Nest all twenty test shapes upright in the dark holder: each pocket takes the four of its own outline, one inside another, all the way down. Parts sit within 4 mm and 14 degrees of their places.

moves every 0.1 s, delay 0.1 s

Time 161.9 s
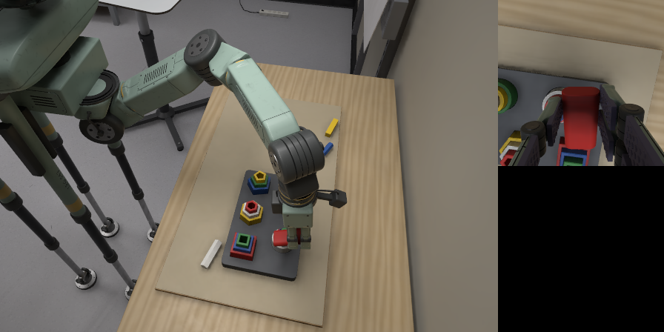C552 R526667344522598499495500400035e479618428

R506501554500493479500e494505561
R506501552501492478500e495514555
R507501554502492477500e497522551
R507500554503492478500e498528547
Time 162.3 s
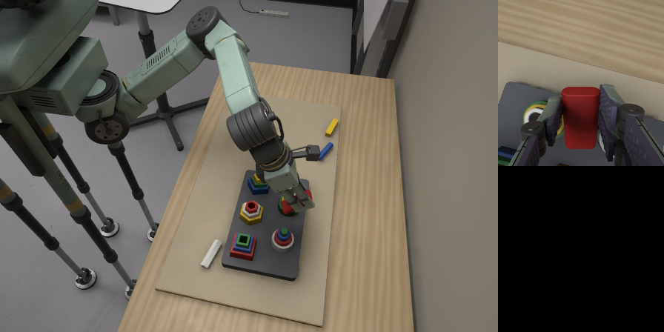C552 R529667365550587502505499400035e477621448

R507500552504492479500e495526541
R507500554505491478500e492525538
R507500553505491478500e487518536
R507500554505492478500e480509534
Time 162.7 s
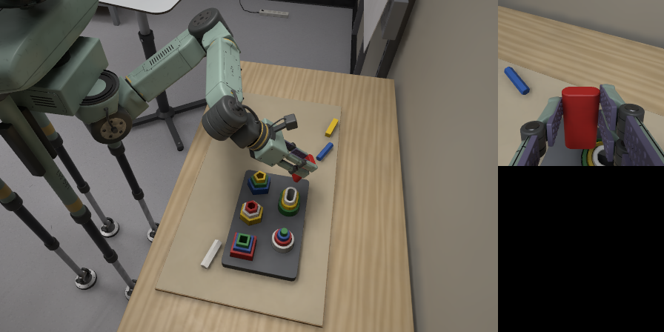C552 R532666388575565512517499401035e475632468

R506500554506492478500
R506501554507492479500
R506503552507492480500
R505511546506494484500
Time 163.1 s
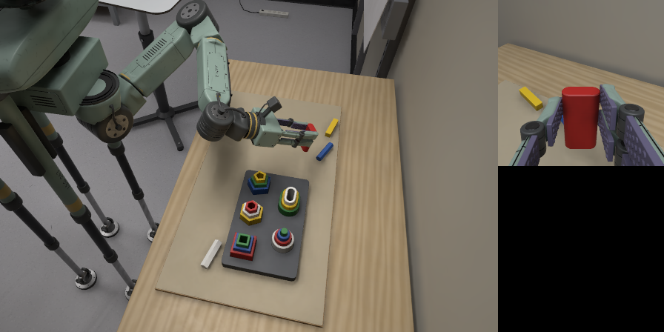C552 R536666412590535526528499404035e464635483

R504521537504496490500
R502532524502498495500e495512509
R501540509501499498500e506507499
R500536502e511507494
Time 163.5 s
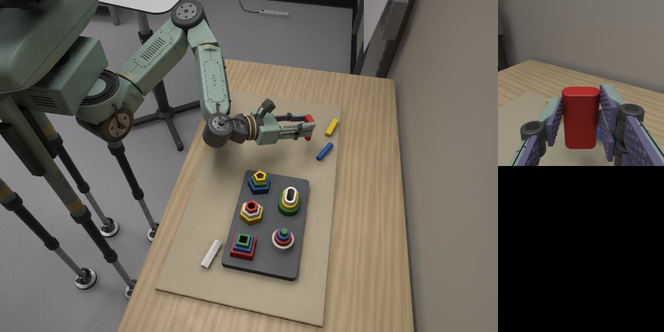C552 R537677426592521532533499405035e458638491

R500525500e509508496
R500513500
hold
hold
